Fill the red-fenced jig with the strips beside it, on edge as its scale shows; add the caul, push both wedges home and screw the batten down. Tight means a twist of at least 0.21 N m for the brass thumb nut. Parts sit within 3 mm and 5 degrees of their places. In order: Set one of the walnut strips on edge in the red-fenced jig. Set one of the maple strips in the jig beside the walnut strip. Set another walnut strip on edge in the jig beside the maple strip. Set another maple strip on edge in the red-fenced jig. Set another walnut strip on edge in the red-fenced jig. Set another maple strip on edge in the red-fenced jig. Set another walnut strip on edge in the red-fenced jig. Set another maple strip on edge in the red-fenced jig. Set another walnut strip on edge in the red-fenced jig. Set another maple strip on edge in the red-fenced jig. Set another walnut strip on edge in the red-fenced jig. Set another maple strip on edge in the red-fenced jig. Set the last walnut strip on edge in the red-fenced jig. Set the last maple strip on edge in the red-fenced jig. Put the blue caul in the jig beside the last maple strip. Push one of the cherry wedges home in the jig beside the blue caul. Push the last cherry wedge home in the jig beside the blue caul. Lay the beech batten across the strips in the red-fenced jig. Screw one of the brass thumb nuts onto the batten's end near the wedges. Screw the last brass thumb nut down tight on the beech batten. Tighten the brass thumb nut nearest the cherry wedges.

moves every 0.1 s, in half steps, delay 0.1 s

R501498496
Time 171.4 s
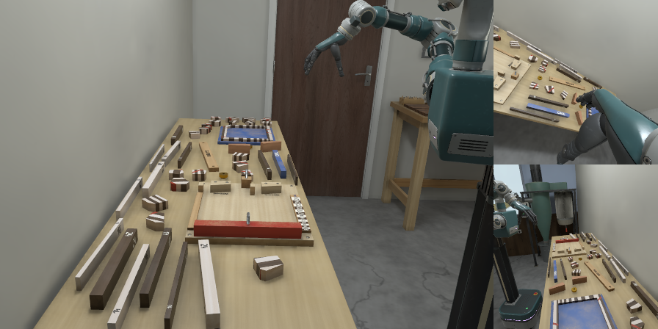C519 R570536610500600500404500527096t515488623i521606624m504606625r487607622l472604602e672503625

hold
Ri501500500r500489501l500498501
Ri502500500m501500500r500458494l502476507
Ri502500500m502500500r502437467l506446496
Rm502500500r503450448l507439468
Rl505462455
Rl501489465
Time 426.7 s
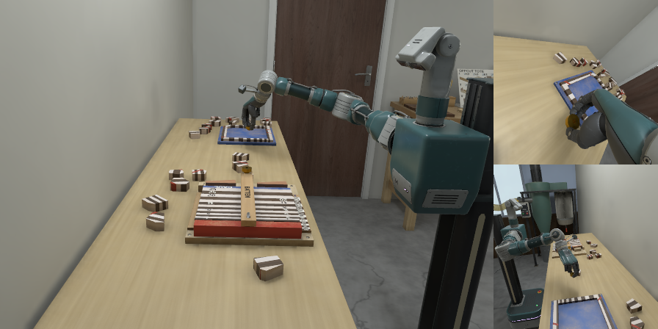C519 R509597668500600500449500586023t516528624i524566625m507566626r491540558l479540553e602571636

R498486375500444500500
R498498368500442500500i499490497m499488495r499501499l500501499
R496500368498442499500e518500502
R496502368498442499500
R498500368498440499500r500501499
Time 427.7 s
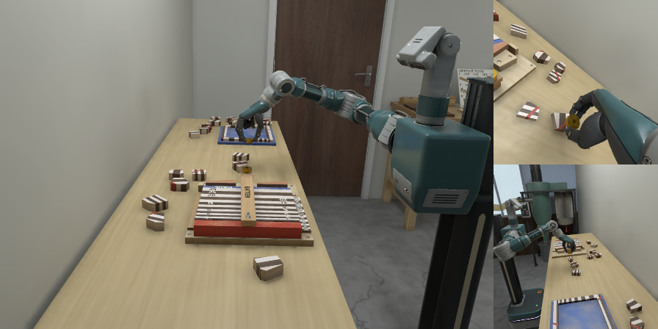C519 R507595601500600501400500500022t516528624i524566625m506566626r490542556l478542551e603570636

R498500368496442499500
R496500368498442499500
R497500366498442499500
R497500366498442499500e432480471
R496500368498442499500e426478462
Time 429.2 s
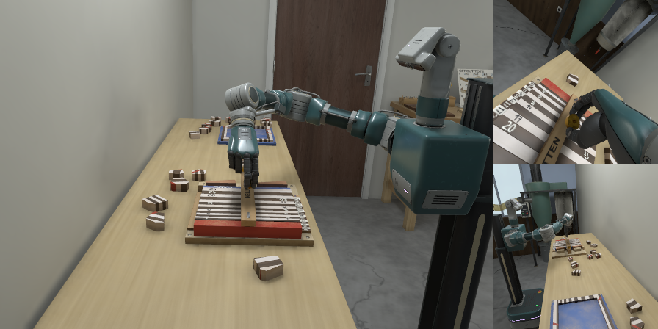C519 R503596494501600501510500401022t516528624i524566625m506566626r490542556l478542551e544562587

R500504401497456501500
R502506433500470500500
R501506466500484500500
R501502485
hold
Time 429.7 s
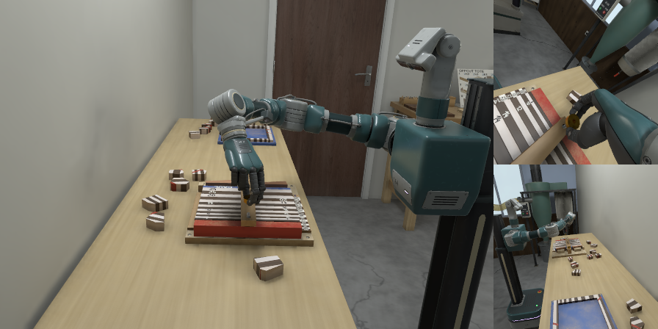C519 R503597475501600501540500408022t516528624i524566625m506566626r490542556l478542551e536565559

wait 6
R503500499
hold
hold
R501510498
R498520499
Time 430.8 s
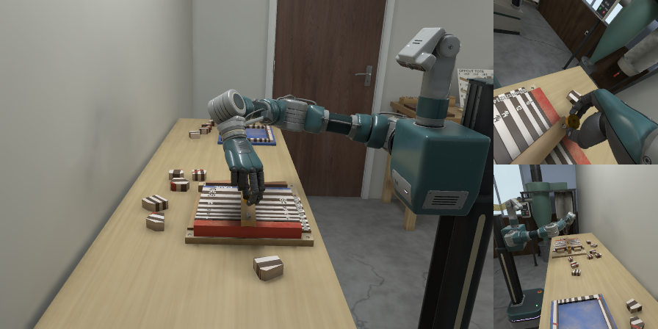C519 R503597475501600500540500408022t516528624i524566625m506566626r490542556l478542551e536565559

R498522499
R501520498
R503514499
R503510499
R503506499500508500500
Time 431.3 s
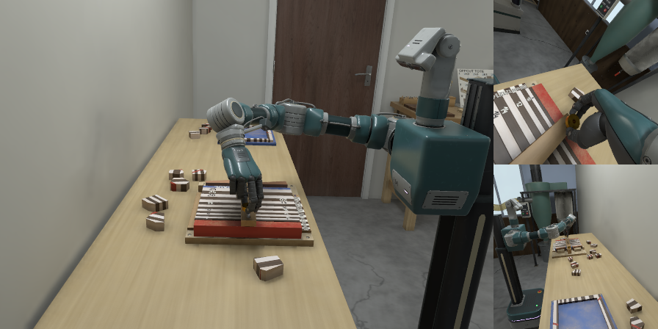C519 R502602475501600500540500408022t516528624i524566625m506566626r490542556l478542551e536568559

R503504499500516500500
R503504499500524500500e503492522
R503504499500532500500
R503504499499536502500
R504504499499536502500
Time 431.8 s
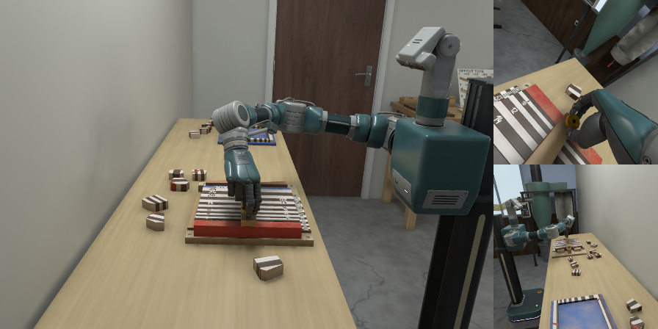C519 R502604475501600500519500402022t516528624i524566625m506566626r490542556l478542551e537566566

R503504499500536500500
R501504498500534500500e507478517
R501502498502524501500
R501502498502512501500
hold
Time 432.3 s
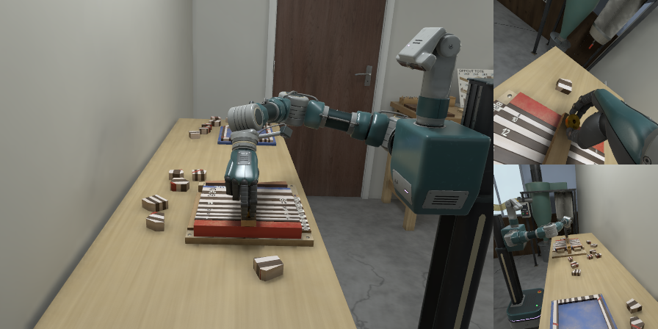C519 R502604475501600500492500400022t515528624i524565625m506566625r490542556l478542551e539562571

hold
Rt502516496i498493498m500492497r500501500
Rt500505499i499497499m500497499
Rt500499500i500501500m500501500r500499500
Rt500499500m500501500r500499500
R501502496t500499500i500502500m500502500
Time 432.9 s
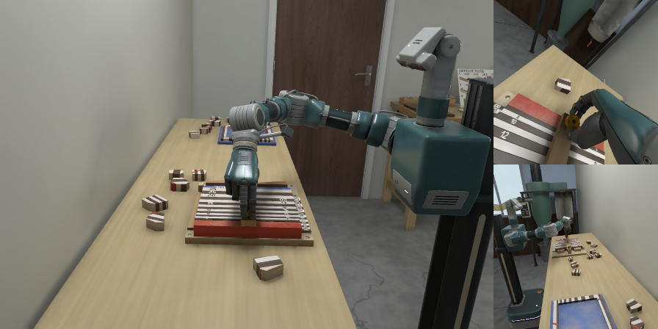C519 R502604475500600500491500400025t515526624i524566625m506567625r490542556l478542551e539561571

R501504492t500498500i500502500m500502500
R504504489t500495500i500506500m500505500r500500501l500499501
R510502484t499492499i500508500m500507500r500498503l500500503
R520498477499496502500t500493499m500506500r500499506l500499503
R525498469499494502500r500499504l501498506
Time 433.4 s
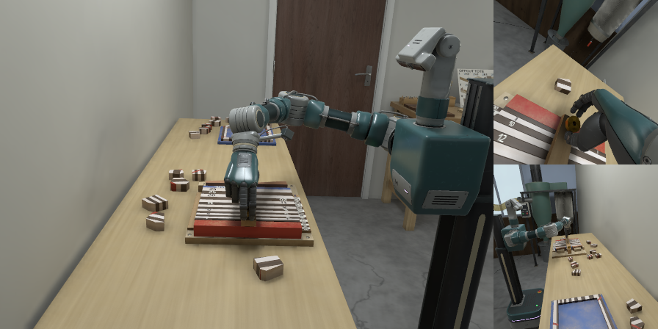C519 R503605473500600500491500400041t515517624i524574625m506573625r490540558l478541553e538562569

R518498460500494500500r500500503
R507500456500492500500r500500502l500500503
R488500460500492500500t499508500r500500502l500500502
R472500471500492500500t496510500r500500502
R462500493499492502500t492510500r500500502
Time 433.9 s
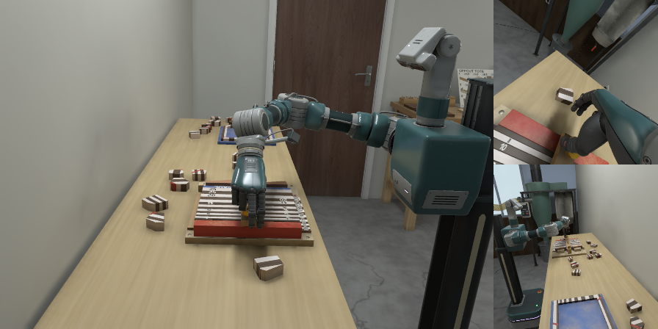C519 R506605464500600500497500400050t521510624i524576625m506576625r490540563l478540558e537563561

R463502517499492502500t490505500r500500502
R477502537500494500500t491500500e499508515
R495502547500494500500t494496500e500504530
R515500543500492500500t498492501e504500537
R531500532500492500500t502491501e505500535
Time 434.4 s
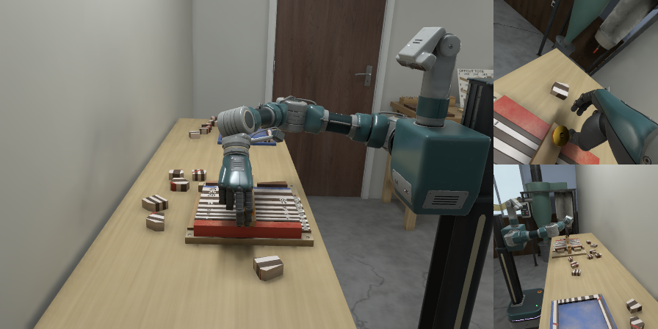C519 R499605469500600500504500400035t509525623i524576625m506576625r490540566l479539559e537565563

R541500510500492500500t505492502
R542500487500492500500t508496501
R532500469500494500500t509500501
R517500457500494500500t509505500
R496500456500492500500t505509500
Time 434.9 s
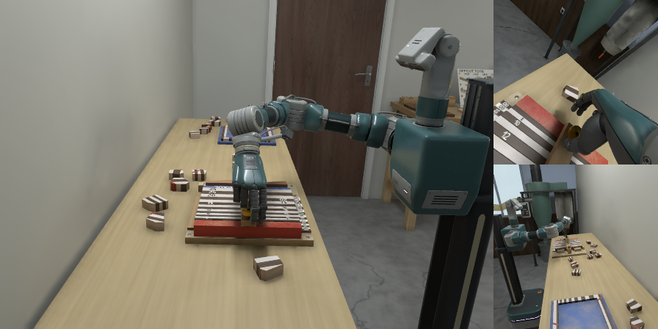C519 R507605468500600500510500401052t516508625i524576625m506576625r490540566l479539559e537565563

R478500465500492500500t500512499
R466500488500492500500t495510499
R463502511500492500500t493505499
R473502531500492500500t492500500
R485502544500492500500t492495501e502500524
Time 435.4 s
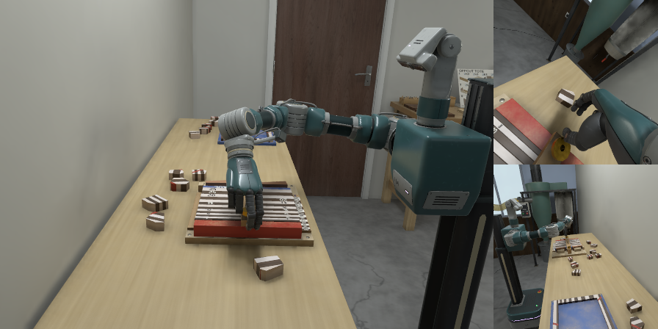C519 R501605463500600500518500402033t519527623i524576625m506576625r490540566l479539559e536567556

R505502546500494500500t494490502e502500537
R524502540502494501500t499485503
R540502520500492500500t504486502
R546498496500492500500t509491501
R538498475500492500500t510498500
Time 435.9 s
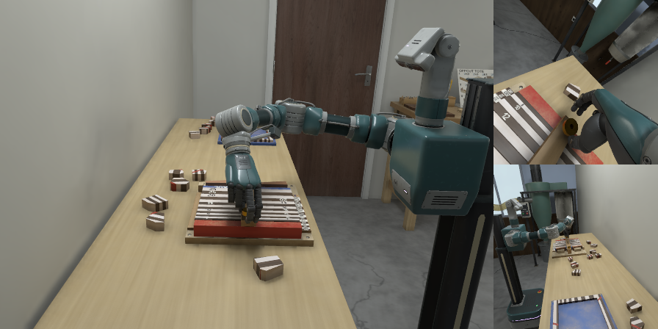C519 R504606472500600500523500403045t507515624i524576625m506576625r490540566l479539559e536567563

R522500459500494500500t508503500
R500502458500494500500t504506500
R482500464500492500500t500509500
R470500483500492500500t495510500
R461502504500492500500t493507500
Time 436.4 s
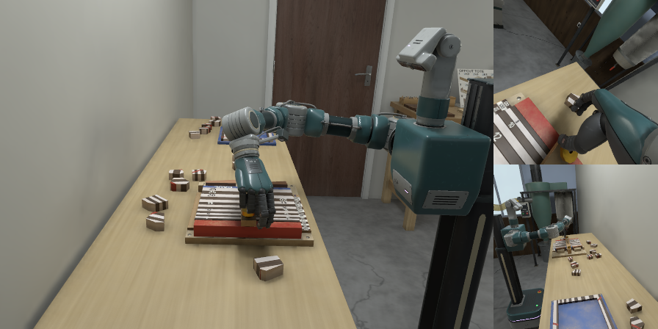C519 R507605463500600500531500405044t525516624i524576625m506576625r490540566l479539559e536568553

R466504526500492500500t491501500e499504496
R478504541500492500500t489495500e502498518
R498504548499494502500t490489501e500500536
R514504545500494500500t495484502e502508543
R517502531t502483503
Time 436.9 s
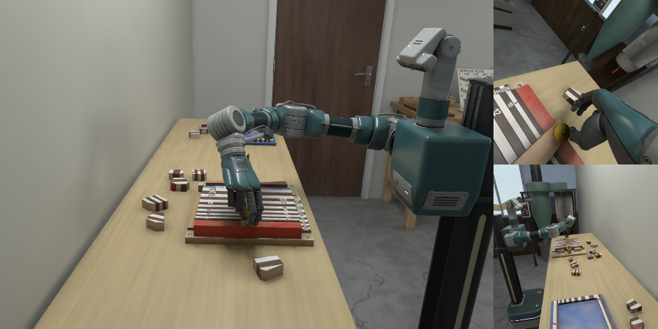C519 R502605469499600499537500407034t506526622i524576625m506576625r490540566l479539559e536568558

Rt508489502
Rt507496501
Rt505503500
Rt503505500
hold
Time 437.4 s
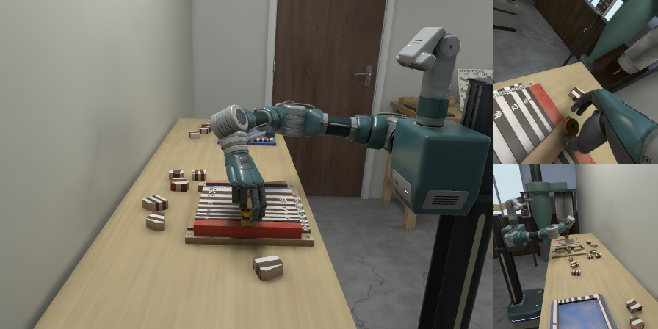C519 R503606472500600500537500407046t514514625i524576625m506576625r490540566l479539559e536569560

R504498499t500503500
R519498494502498501500t500503499
R534500486t501504499
R534500474t502506499
R526498460t503510499
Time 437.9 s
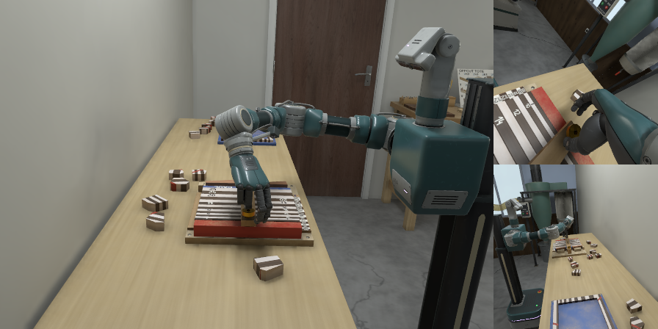C519 R508606471500600501538501408050t516510624i524576625m506576625r490540566l479539559e536568560

R505500453t500512499
R484500459499500502500t496513499
R467502478t493508499
R460502501t493502500
R470500521500498500500t498496501
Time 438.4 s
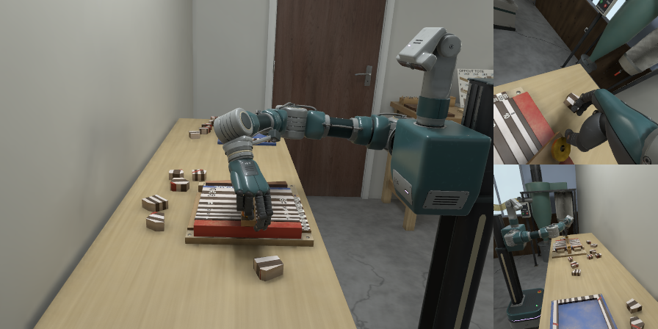C519 R505606463500600500538501408035t516525623i524576625m506576625r490540566l479539559e536569552

R484498535t499494501e501498517
R503500541t502492501e500496536
R519500538t503491501
R537498521t507492501
R545498498t508496501
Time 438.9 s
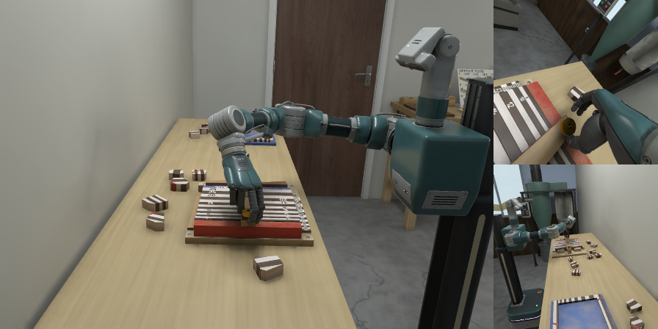C519 R504606472499600500539501408047t511514624i524576625m506576625r490540566l479539559e536569559

R540498476t508501501
R526500460t505505500
R504500457500498500500t501507500
R484500459t498510499
R470502477t494509499
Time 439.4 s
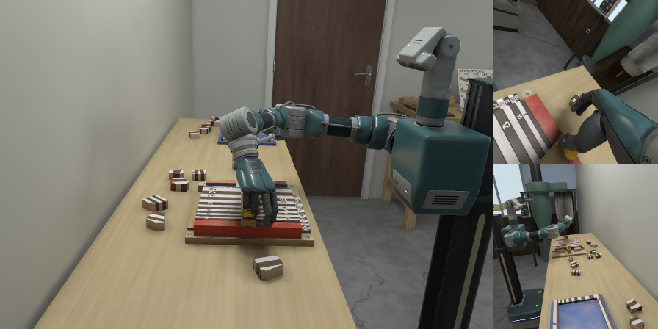C519 R508606464500600501539501408044t526516625i524576625m506576625r490540566l479539559e536569553

R460502499e500498475
R465502522t490500500
R477502537t490495501
R497502546t493491501
R515502543t498488502
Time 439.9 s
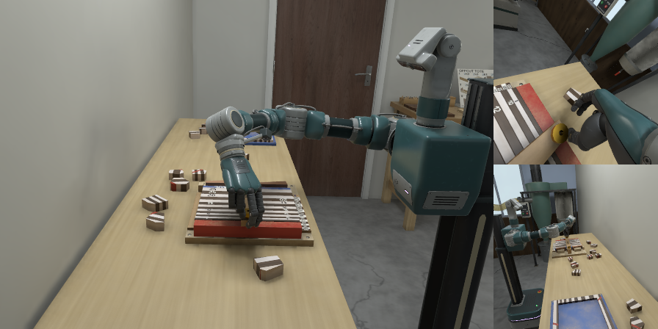C519 R501606467500600501540501408033t511527623i524576625m506576625r490540566l479539559e536569552

R513500536t503488502
R506500527t507492502
R497500514t505499500
Rt503503500
hold
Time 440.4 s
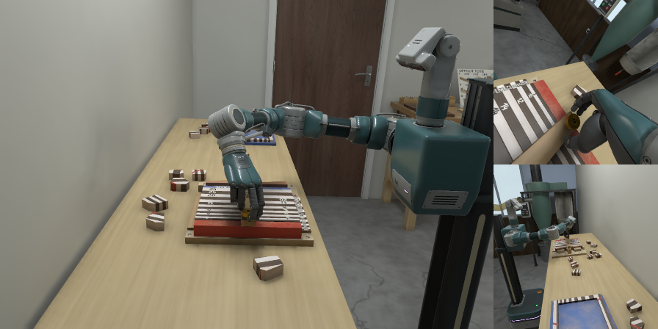C519 R502606475500600500540500408046t514515625i524576625m506576625r490540566l479539559e536570560

Rt501502500
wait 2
R503498499t500506500i500495500m500495500
hold
Ri500495500m500495500
R503500499t500505500i500495500m500495500
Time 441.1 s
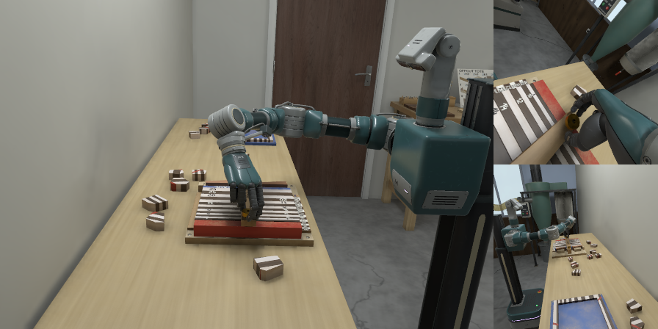C519 R502606475500600500540501408035t515521625i524572625m506572625r490540566l479539559e536570560

Rt500505500i500495500m500495500
Rt500505500i500495500m500495500
Rt500501500i499495500m500495500
Rt501508498i499497499m500497499
Rt502520494i498492497m500492496r500501498l500500498
Rt503531489i498488496m500488494r500500497
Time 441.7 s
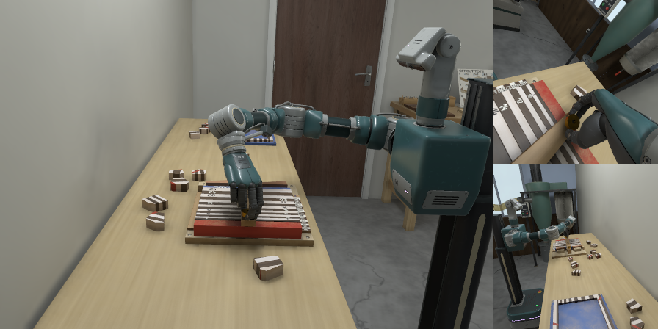C519 R502606475500600500540501408025t515526625i524566625m506566626r490540566l479539559e536570560

R503500499t503532488i498486496m499486494l501500497
Ri498485495m499485494r500500497
Rr500500497l501501498
Rr500500497l500501498
R503500497500504500500r500500497l500500498
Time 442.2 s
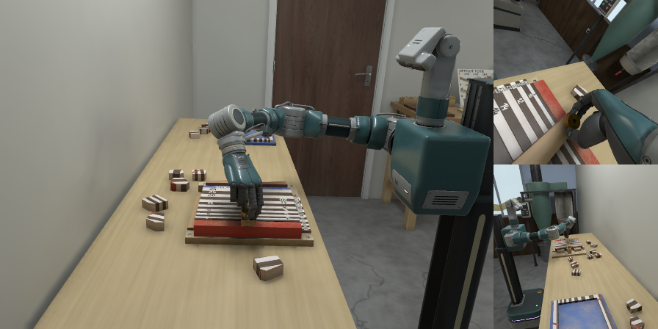C519 R502606475500600500540501408022t515528624i524566625m505565625r490540561l479540555e536570560

R503500499502528501500l500500498e504488525
R502498501502554501500r500501497l500501498
R502498501500558500500
R502500501500548500500e510476533
R500500500500528500500i498486496r499501499l500501499
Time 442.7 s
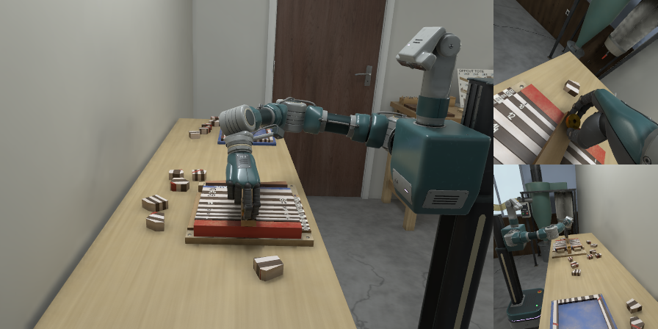C519 R502606475500600501505501400022t513528624i524565625m506566625r491541557l479541552e538565569

hold
hold
Rt507530488m500483493r500501499l500500499
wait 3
R500500500502528501500
R500500500501556503500
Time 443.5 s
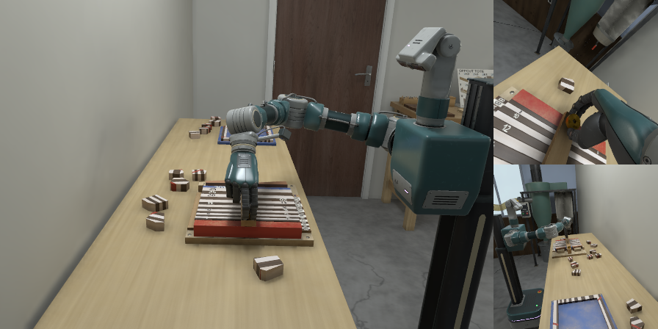C519 R502606475500600500498500400022t513528624i525565625m507566625r490542556l478542551e538564570

R500500500501558503500t508530488r500501500e514448513
R497500501500548500500
R496500501500528500500t512530489m498481492
hold
R496500501502504501500t514530489
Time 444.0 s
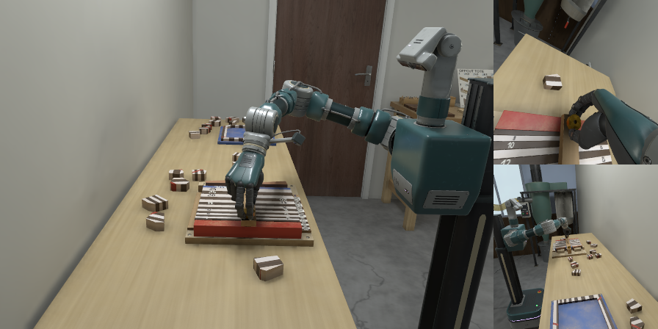C519 R503606475500600500458500409021t510529624i525563625m508568626r490543556l478542551e541554573

hold
hold
R497500501t514531488m498482492
hold
hold
